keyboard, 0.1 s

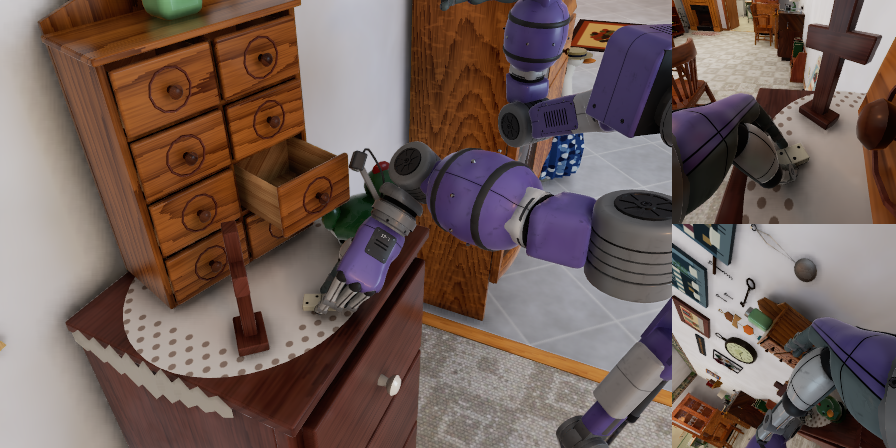R 221 221 924, -25 1 -97, -97 -3 25, 96, tips 15 -12 123, 21 106 124, 4 106 125, -13 107 122. L -46 547 589, -56 82 11, 19 0 98, 12, tips 15 -28 124, 15 -67 125, 6 -43 70, -10 -40 62. Camera 564, -3 58 81, 100 5 0

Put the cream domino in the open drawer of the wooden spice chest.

L> d2 r5 x12
